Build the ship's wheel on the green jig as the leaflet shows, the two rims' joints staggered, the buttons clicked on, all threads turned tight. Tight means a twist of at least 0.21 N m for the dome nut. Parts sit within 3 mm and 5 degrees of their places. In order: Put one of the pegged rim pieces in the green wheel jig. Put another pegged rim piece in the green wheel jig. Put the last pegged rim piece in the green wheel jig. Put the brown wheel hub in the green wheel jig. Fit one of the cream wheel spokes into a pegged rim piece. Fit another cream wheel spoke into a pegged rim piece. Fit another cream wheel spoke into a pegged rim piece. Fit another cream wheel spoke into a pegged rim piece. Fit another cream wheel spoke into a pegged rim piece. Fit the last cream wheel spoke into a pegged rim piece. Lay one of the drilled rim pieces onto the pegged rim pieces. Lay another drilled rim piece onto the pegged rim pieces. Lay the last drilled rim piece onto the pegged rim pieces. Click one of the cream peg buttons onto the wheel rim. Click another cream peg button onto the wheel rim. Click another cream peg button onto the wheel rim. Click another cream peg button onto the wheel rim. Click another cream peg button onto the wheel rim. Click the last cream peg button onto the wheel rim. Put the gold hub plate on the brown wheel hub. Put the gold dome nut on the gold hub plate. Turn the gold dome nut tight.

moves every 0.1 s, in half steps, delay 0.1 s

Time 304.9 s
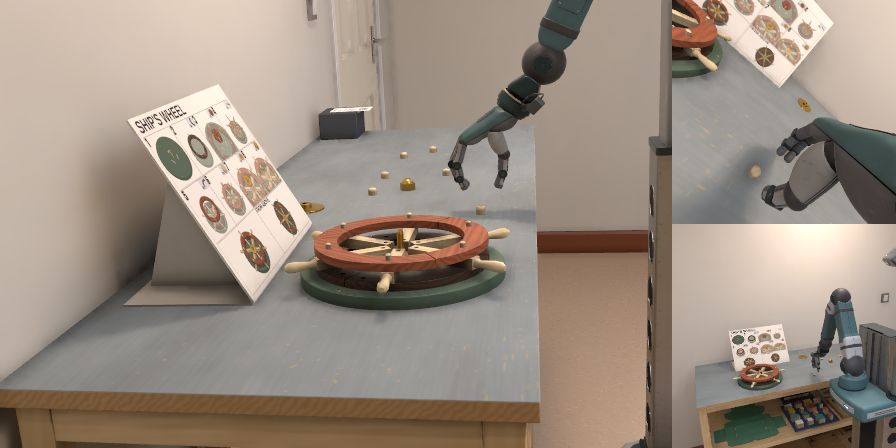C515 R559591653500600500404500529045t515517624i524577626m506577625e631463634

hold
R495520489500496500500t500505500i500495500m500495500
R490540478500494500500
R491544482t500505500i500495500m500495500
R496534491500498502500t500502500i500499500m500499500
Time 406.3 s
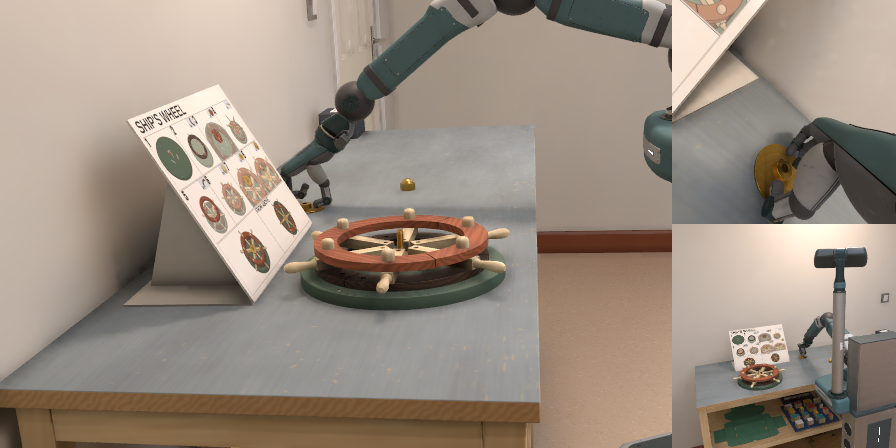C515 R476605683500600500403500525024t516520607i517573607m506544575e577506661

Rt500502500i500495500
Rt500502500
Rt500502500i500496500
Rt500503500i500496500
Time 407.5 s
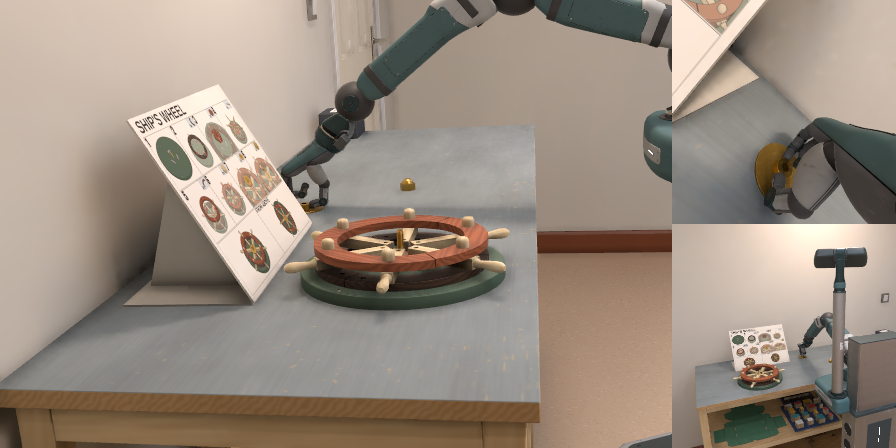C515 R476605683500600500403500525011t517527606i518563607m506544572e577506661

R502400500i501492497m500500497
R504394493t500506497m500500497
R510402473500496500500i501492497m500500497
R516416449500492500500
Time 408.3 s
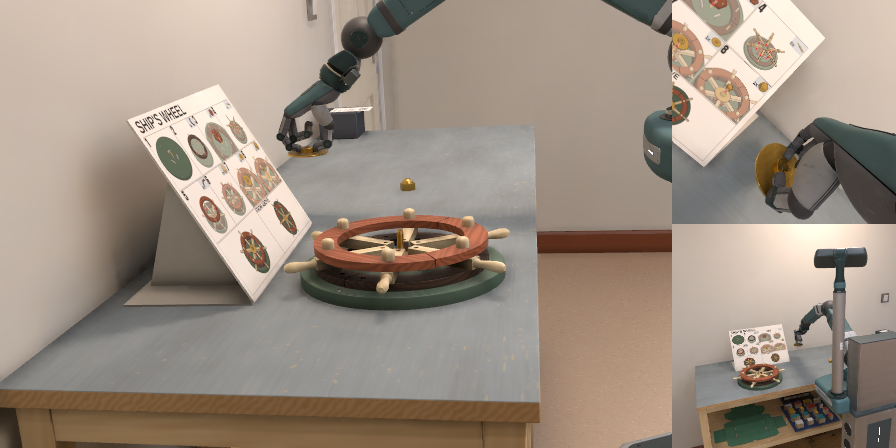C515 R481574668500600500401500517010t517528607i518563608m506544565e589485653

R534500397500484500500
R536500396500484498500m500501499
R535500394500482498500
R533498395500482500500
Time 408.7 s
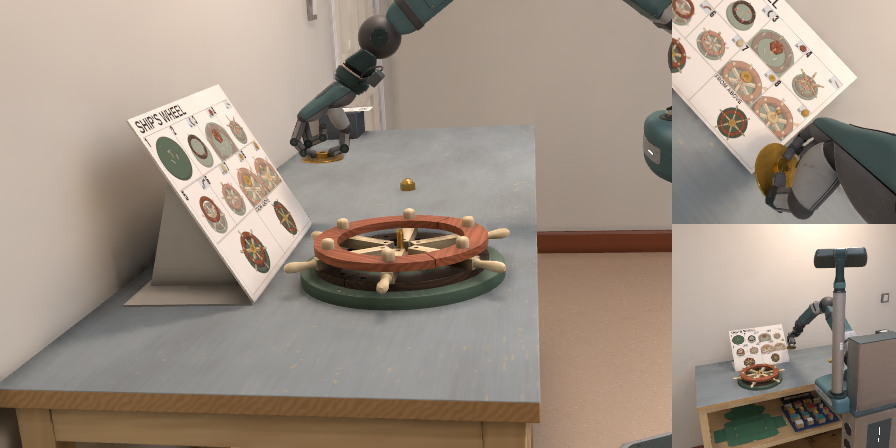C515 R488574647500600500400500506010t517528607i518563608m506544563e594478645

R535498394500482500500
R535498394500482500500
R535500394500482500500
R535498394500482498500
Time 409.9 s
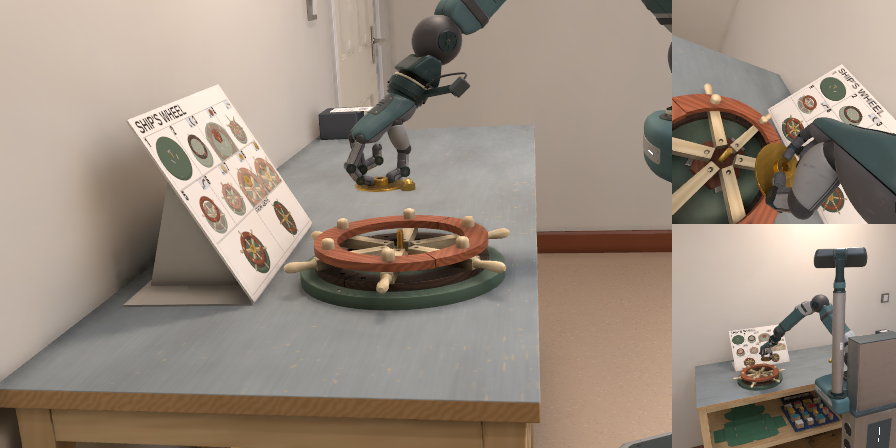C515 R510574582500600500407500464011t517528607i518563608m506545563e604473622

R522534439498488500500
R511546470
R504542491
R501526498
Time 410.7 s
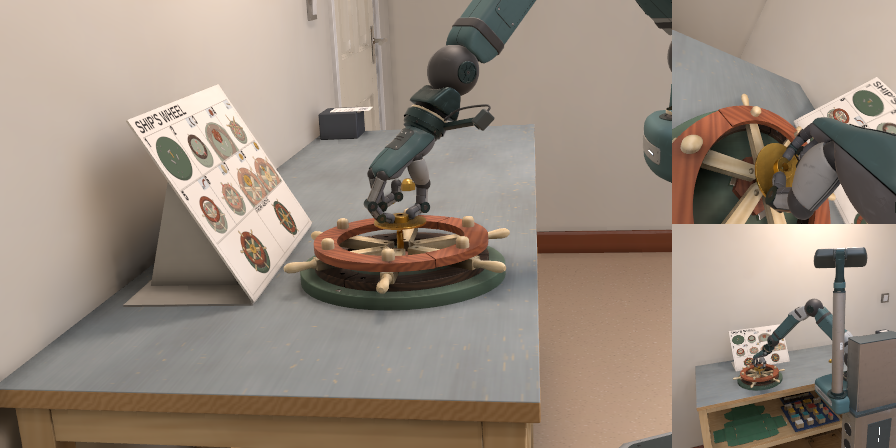C515 R515585568500600500410500456011t517528607i518563608m506545563e601478615

hold
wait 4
R500500502
R498504500498502500500
R498510500
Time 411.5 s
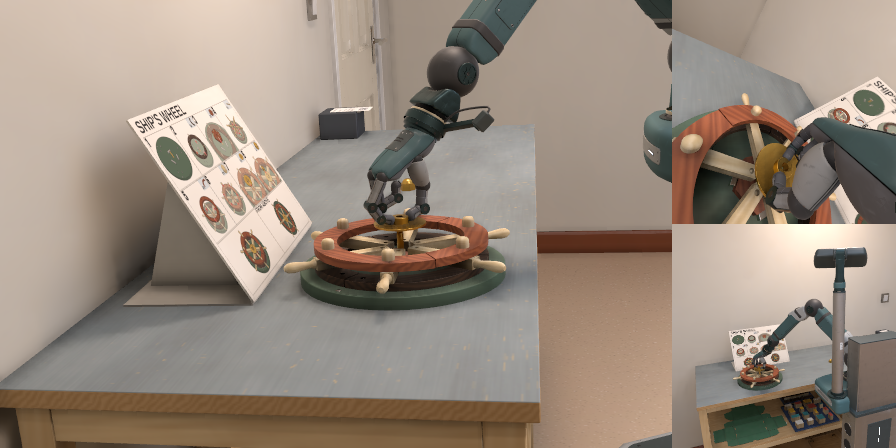C515 R515586568500600500410500456011t517528607i518563608m506545563e601478615

R498512500
R500510500
R500508500
R500510500
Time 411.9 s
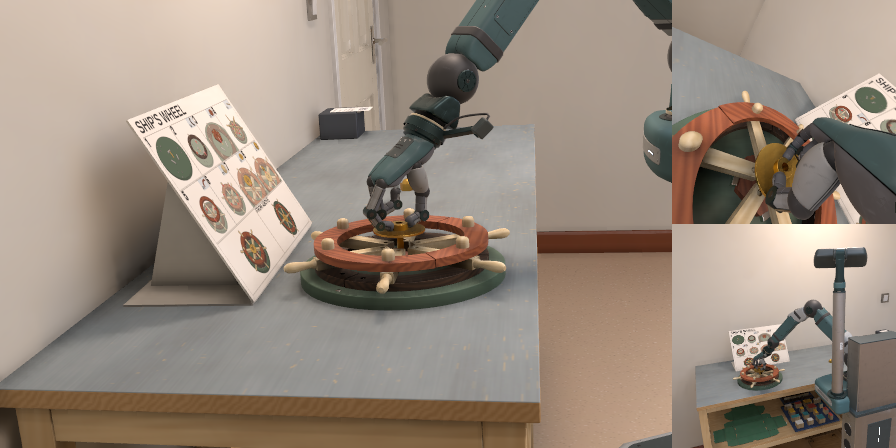C515 R515588568500600499410499457011t517528607i518563608m506545563e600479615

R500512500
R500512500
R500510502
R500510502
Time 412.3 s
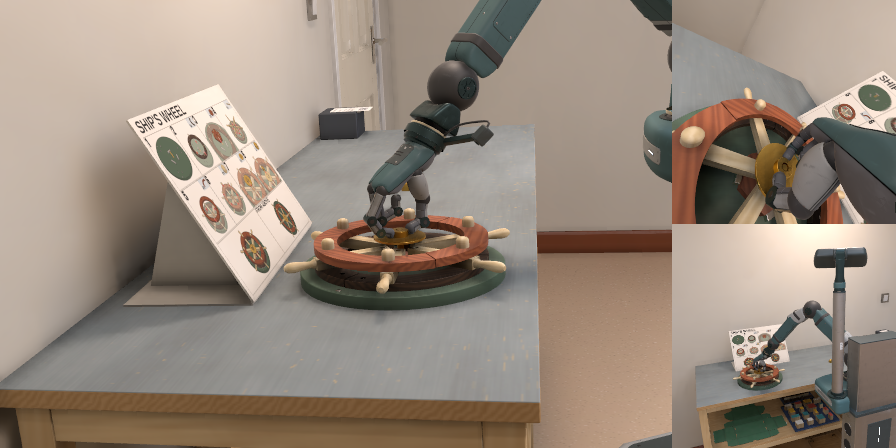C515 R515591568500600499410500457011t517528607i518563608m506545563e599480614

R500510500
R500510500
R500506500
R500504500
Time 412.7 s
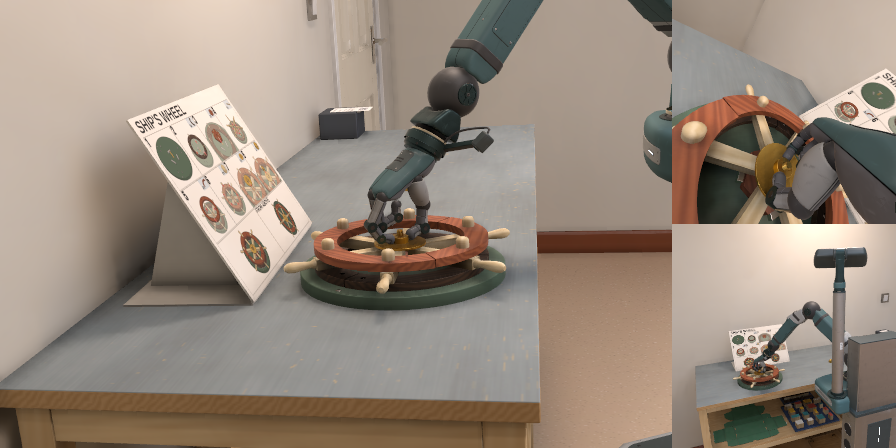C515 R515593568500600499410500457011t517528607i518563608m506545563e598481614

R500502500
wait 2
Rt499504498i501494498
Rt500501499i500498499
Rt500499500i500501500
Rt500496500i500503500
Rt499494500i499506500m500500501
Rt500493500i499508499m500499505
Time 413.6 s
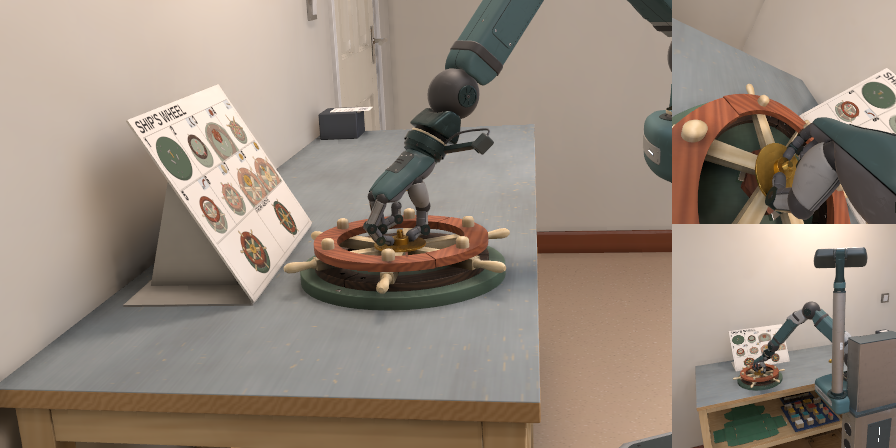C515 R515593568500600499410499457013t517527607i518565608m506545563e597482614

Rt500497500m500500506
Ri499504500m500500506
R500496500t500501500i500500501m500500506
R500480500i500498500m500499505
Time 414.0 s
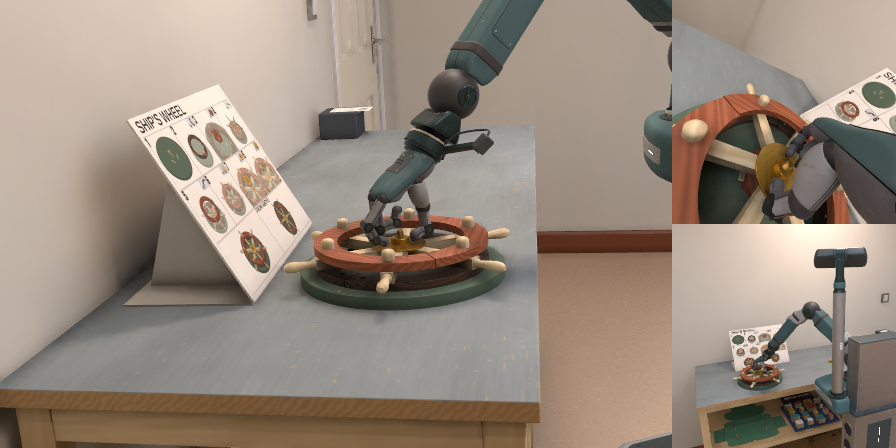C515 R515593568500600499410499457022t517522607i517573607m506544569e597482614

R500460500t500503499
R500438502t500501500m500500502
R500424502
R500424500t500499500
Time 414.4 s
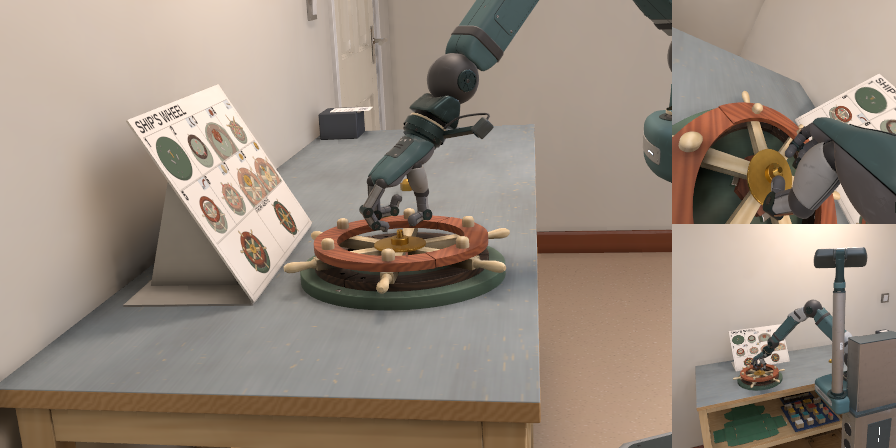C515 R515586568500600499410499457019t517524606i517571607m506543574e601478615

R500436500
R500462500
hold
hold
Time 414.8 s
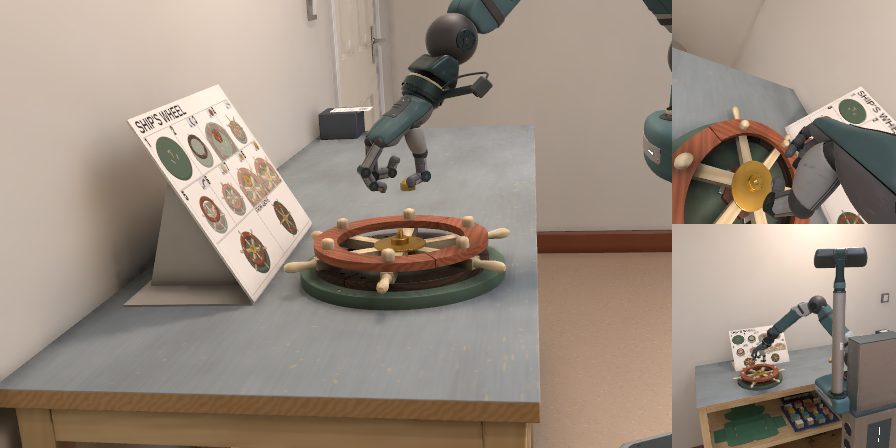C515 R515573568500600499410499457020t517523606i517571607m506544574e606473618

hold
Rt501499502i500502503
Rt501494510i498509512
Rt503482517i498522517
Rt499473515i499529512
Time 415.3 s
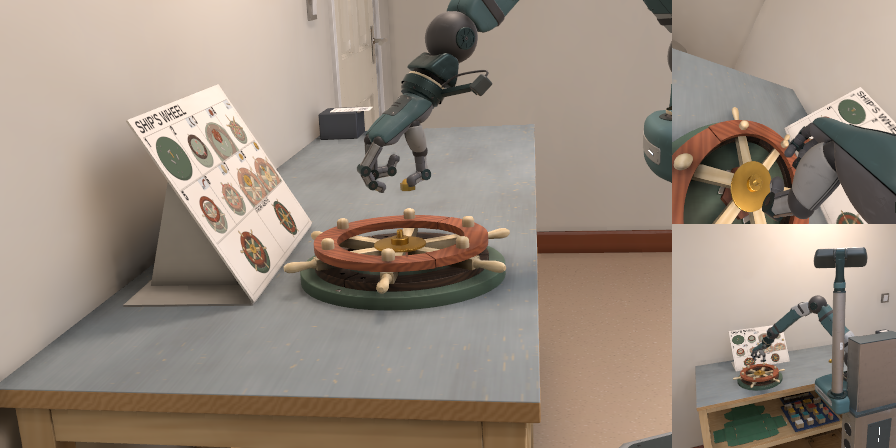C515 R515573568500600499410499457023t517521609i516574612m506544574e606473618

Rt497475508i500523504
Rt498483501
Rt499492499i501504499
Rt500495499
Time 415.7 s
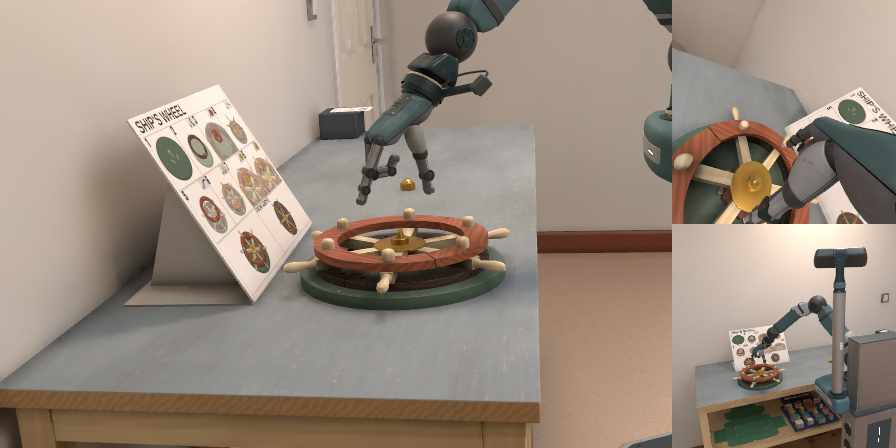C515 R515573568500600499410499457067t516492624i515605624m506544574e606473618

Rt499498499
R502502510500502500500t499508501i500488502
R505506546500508500500t499516501i499482502
R509510584500514500500t500515501i500484501
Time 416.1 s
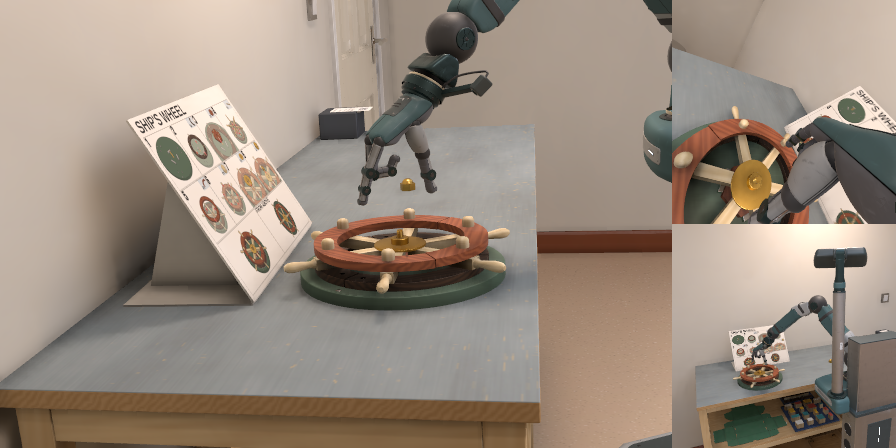C515 R515573570500600499409499458064t515493624i515599625m506544574e606473618

R512512606500516500500t500512500i500488500
R513512610502518500500t500512500i500489500
R511512611502518500500t500503500i500498500
R512514613502520500500t500506500i500496500m500500499
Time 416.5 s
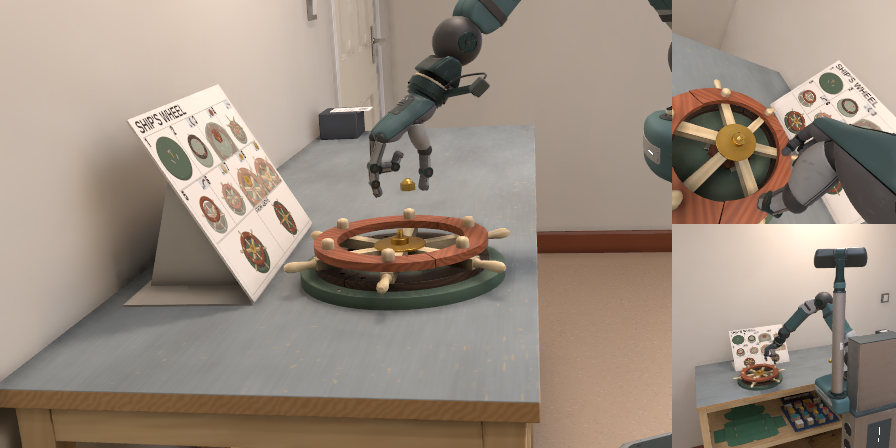C515 R518576591500600499405500469038t515510625i515581626m506544574e609469625

R512514613500520500500i500495500m500499500
R512514613500522500500i500495500m500500501
R512512613502522500500t500503500i500496500m500500501
R511512615502522500500t500504500
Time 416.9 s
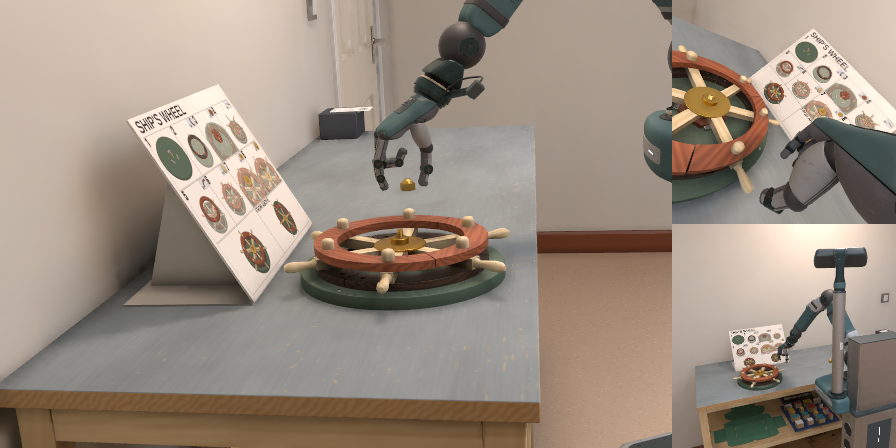C515 R520579614499600499401499484032t515513624i515577626m506543575e611466633

R511512615502522500500t500501500i500498500
R512514614502524500500t500506499i500493499m500500498
R512514614502524500500t500501500i500499500m500500499
R512512614502524500500t500501500i500502500
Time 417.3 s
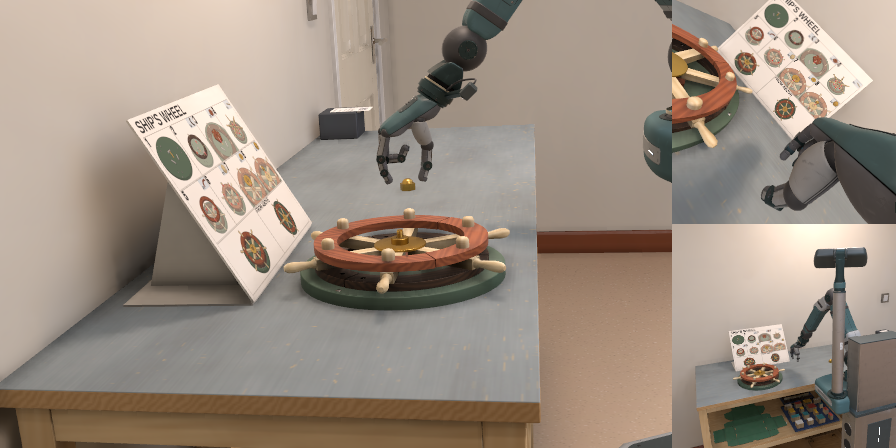C515 R523581637500600499400500501026t515517624i515573625m506543574e612465640

R514512614502524500500m500500501
R514514614502524500500
R512514614502524500500
R512512614502524500500
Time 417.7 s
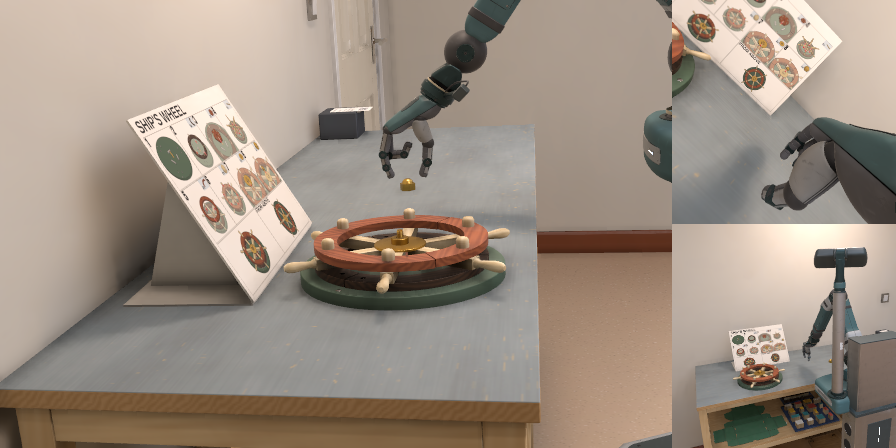C515 R526584660500600499402500518028t515517624i515576625m506543574e612465648

R512512614502524500500
R514512614502524500500
R514514614502522500500
R514512614502522500500
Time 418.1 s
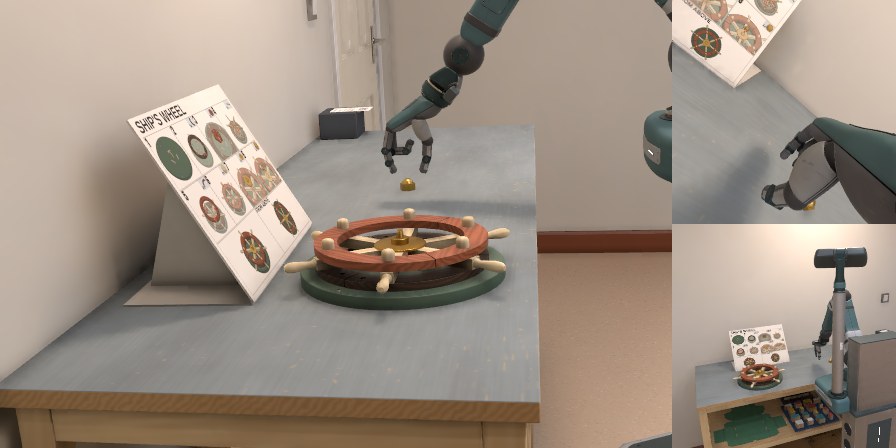C515 R528587683500600499406500535028t515517624i515576625m506543574e611467656

R516514613500522500500
R514512606500520500500
R510508582502514500500
R508506558502510500500
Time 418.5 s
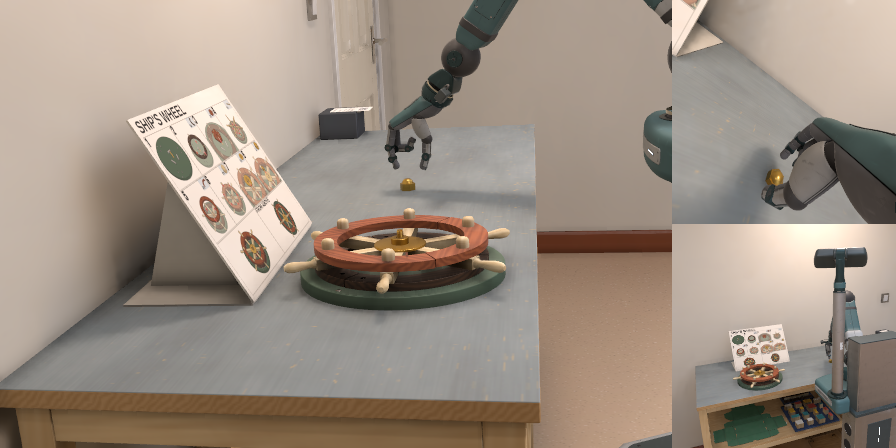C515 R531590706500600499413501549028t515517624i515576625m506543574e609471666

R508504539
R505502530500506500500
hold
hold
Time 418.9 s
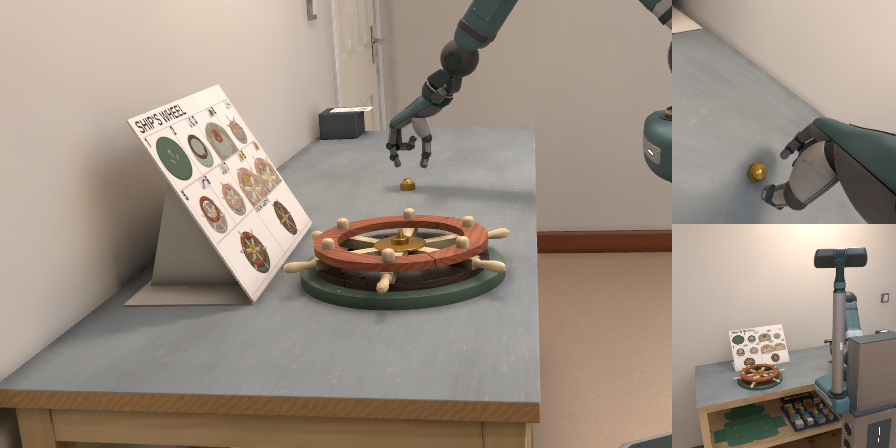C515 R531590712500600499415501553028t515517624i515576625m506543574e609473669

hold
R493522496500498500500
R485542491500496500500
R486544493
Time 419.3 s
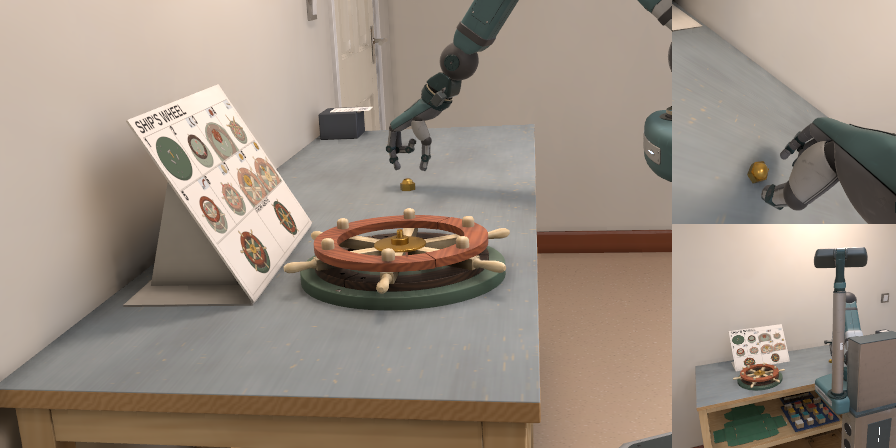C515 R530595711501600500414501552028t515517624i515576625m506543574e606475670

R493532496
R500522498
R500514498
R500510500
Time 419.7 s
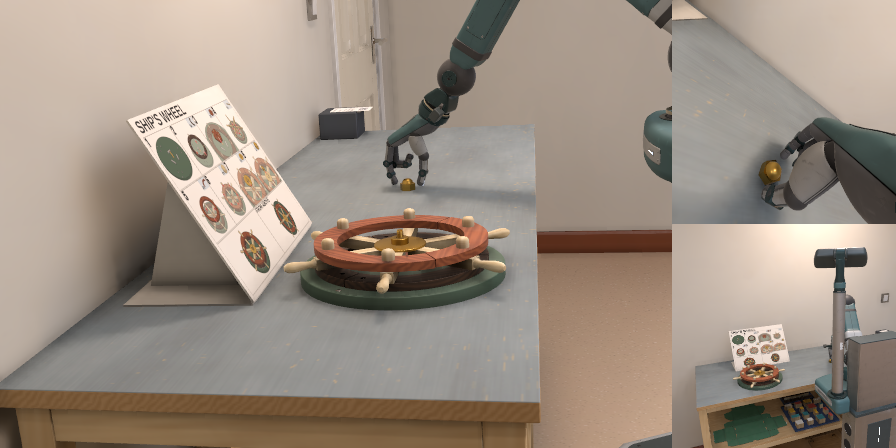C515 R529600711500600500414501551028t515517624i515576625m506543574e603478671

hold
R500502500
hold
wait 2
R499500496500498500500
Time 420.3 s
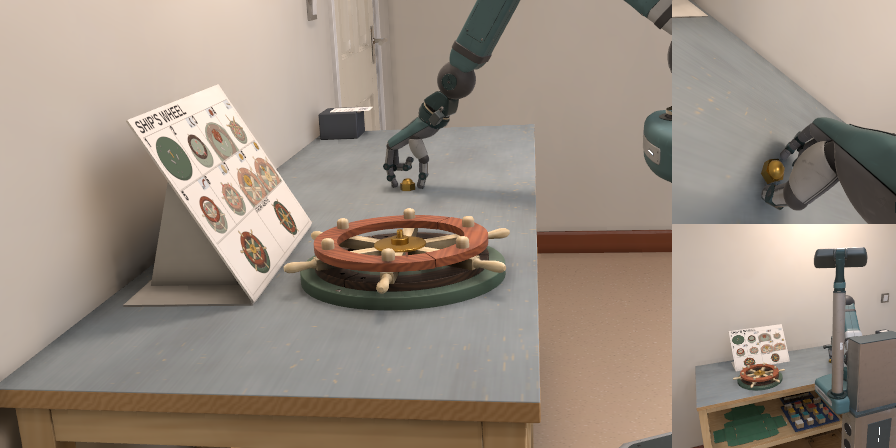C515 R529601711500600500414501551028t515517624i515576625m506543574e602479672

R498500492
R498498492
R499498494
hold
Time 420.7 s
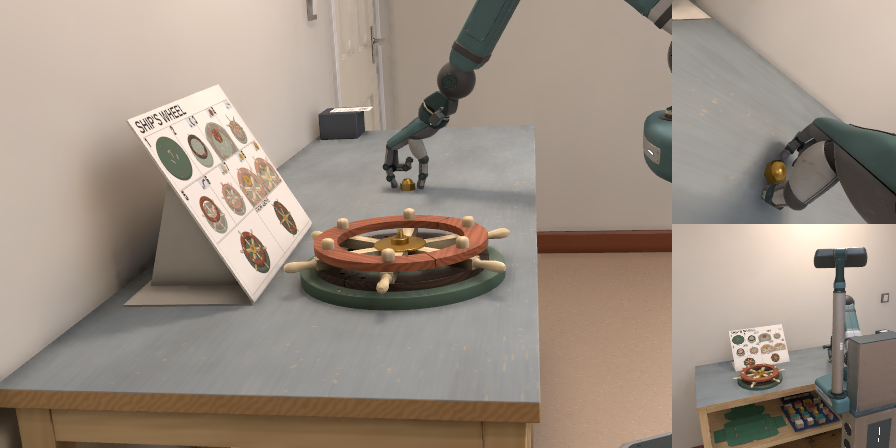C515 R529601710500600500414501551028t515517624i515576625m506543574e602478671

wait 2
Rt500506500i500495500
hold
Ri500495500
Rt500504500i500495500
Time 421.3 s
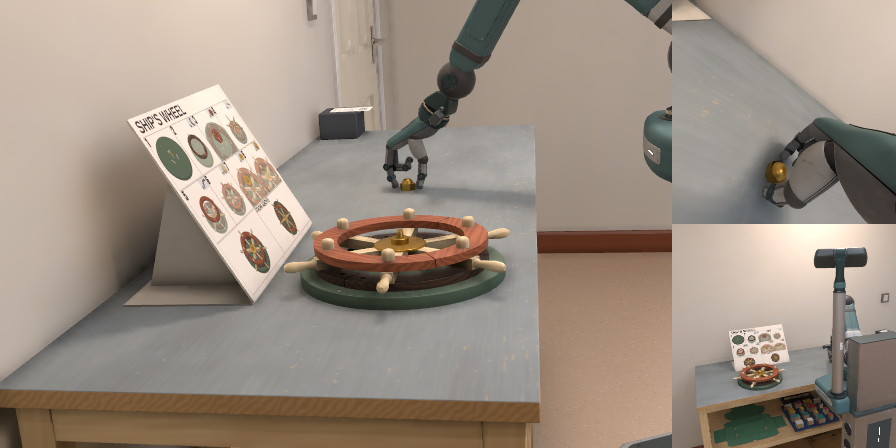C515 R529601709500600499414501551022t515521624i515573625m506543574e602478671

Rt500504500i500495500
Rt500504500i500495500
Rt500504500i500495500
Rt500501500i500499500
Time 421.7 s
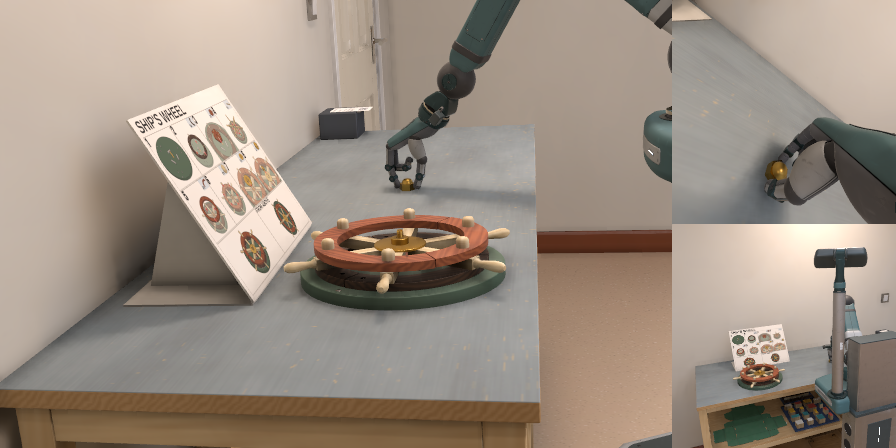C515 R529601709500600499414501551016t515525625i515568626m506543574e602478671

Rt500504499i500495499m500500499
Rt501508498i501492498m500500497
R500480500t501509498i501491498
R500444500t501510498i501490498m500500497
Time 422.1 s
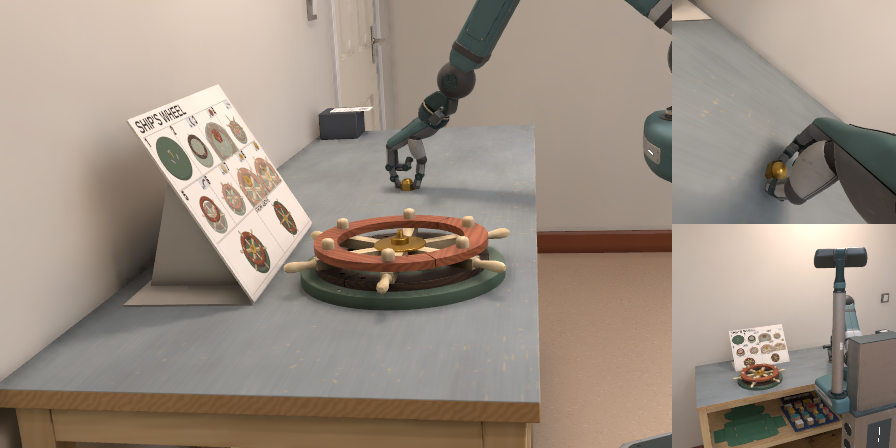C515 R529601709500600499414501551014t515526624i515567626m506543573e602478671

R501412496m500500497
R499396490500498500500m500500497
R497404470500494500500m500500497
R493426440500488500500
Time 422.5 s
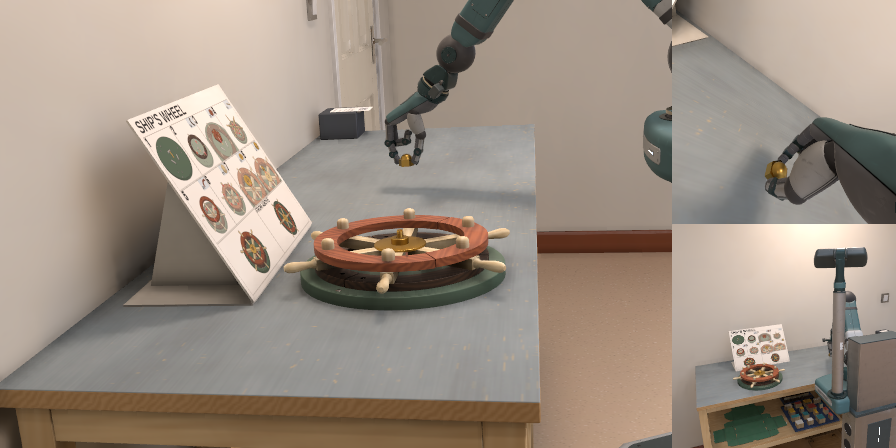C515 R529585708500600500413500550013t515527624i515566626m506544569e610470666

R491454414500484500500m500500497
R489480398500480498500
R489494389500478498500m500500497
R488500387500478500500
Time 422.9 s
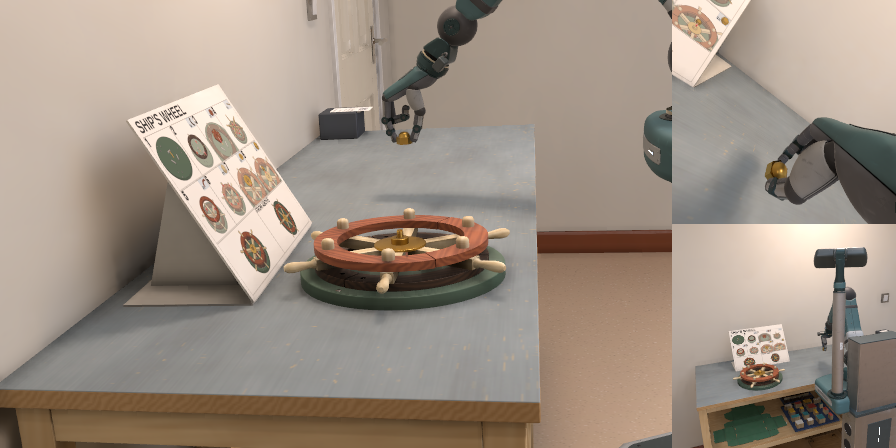C515 R527574692500600500408500540013t515527624i515566626m507544566e617464657

R488500387500478500500
R488500386500476500500m500501498
R488500386500476500500
R488500386498476500500
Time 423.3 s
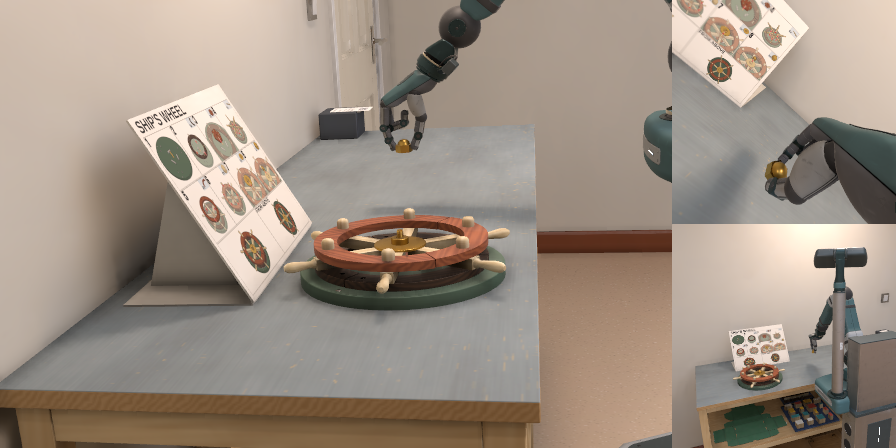C515 R525574670500600500403500524013t515527624i515566626m507544564e618463650

R488500386498478500500
R488500386498476500500
R488500386500476498500
R489500385500476498500
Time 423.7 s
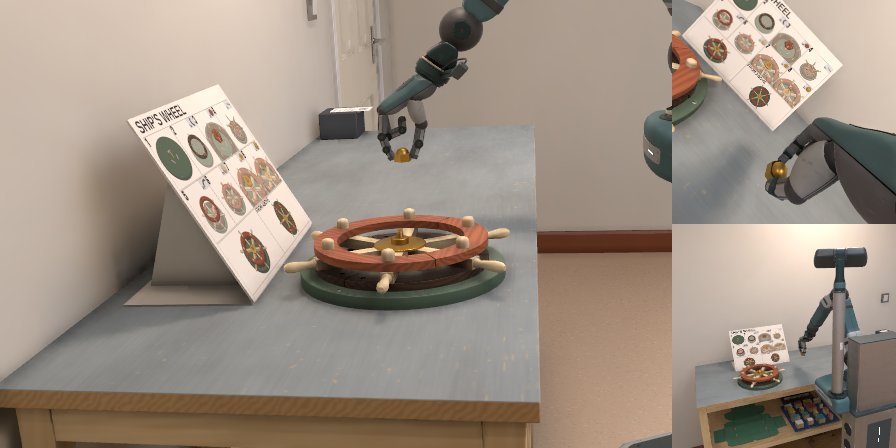C515 R522574644500600500400500504014t515527624i515566626m507545563e617463642

R489500385498476500500
R489500385498478500500
R489500385498478500500
R488500386498478500500
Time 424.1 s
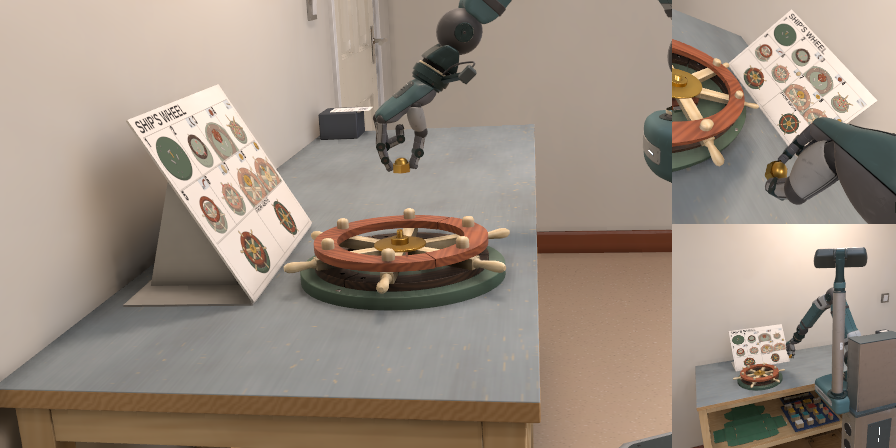C515 R521574624501600500401501490014t515527624i515566626m507545563e615464637

R489500385500478500500
R489498385500478500500
R490498387498480500500
R490500387498480500500
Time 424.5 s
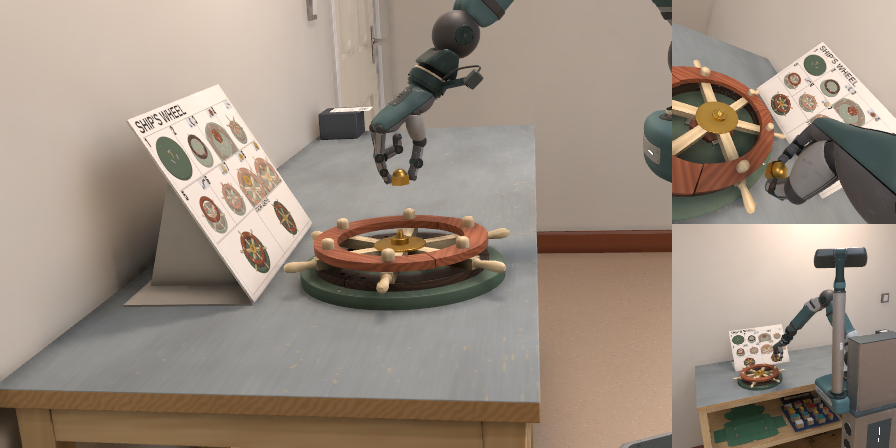C515 R518574601501600501404501473014t515527624i515566626m507545563e611466630

R492500387498480500500
R492500387498482500500
R492506403498484500500
R495520431500490500500
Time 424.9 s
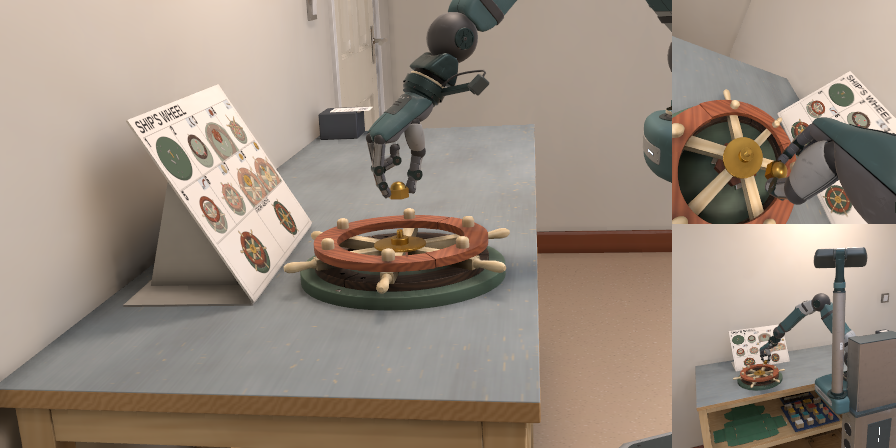C515 R516574577501600500408501460014t515527624i515566626m507545563e607471621

R498528461498494500500
R500526484
R501518496
R502510500
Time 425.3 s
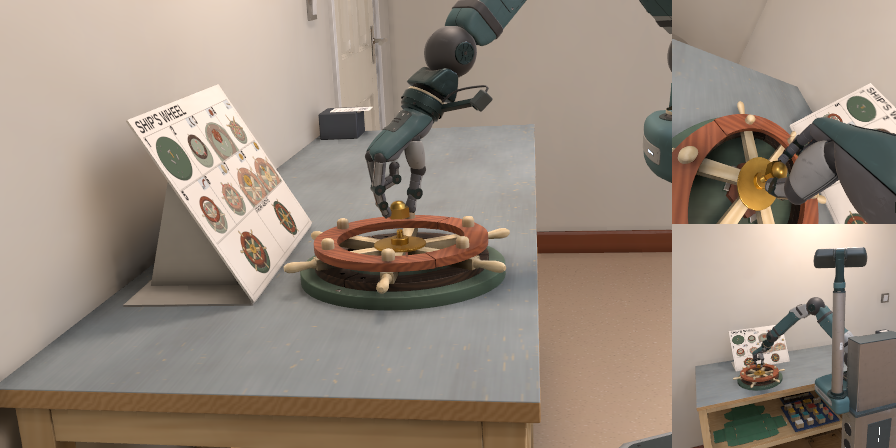C515 R515579568501600500410501456014t515527624i515566626m507545563e603475616

R500504500
hold
R500500502
hold
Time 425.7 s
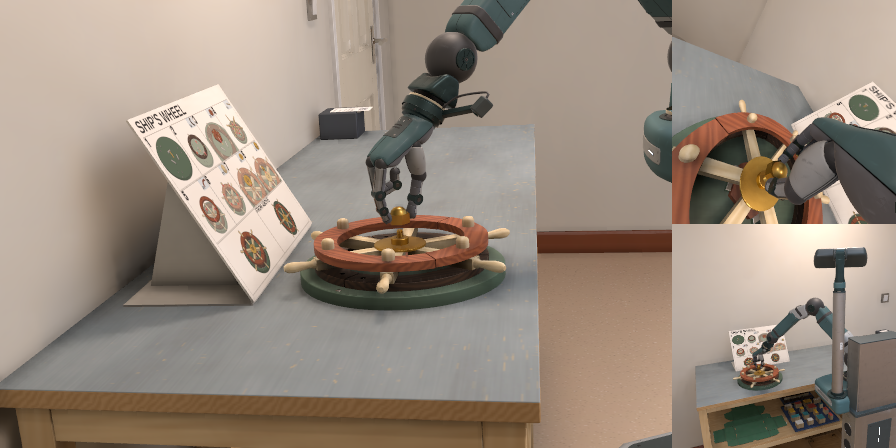C515 R515580568501600500410501456014t515527624i515566626m507545563e603476616

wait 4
R500504502500498502500
R500508502
R500508502
R500506502
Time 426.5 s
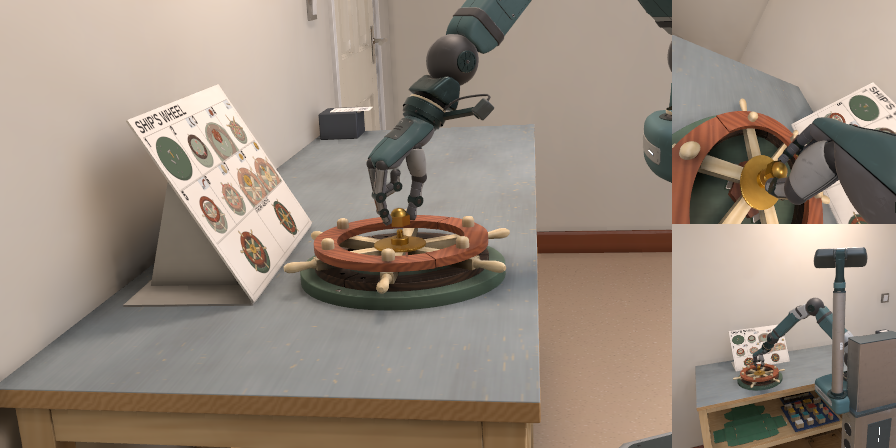C515 R515581568500600500411500455014t515527624i515566626m507545563e602476616

hold
hold
R500498500
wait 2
R500504500500498500500
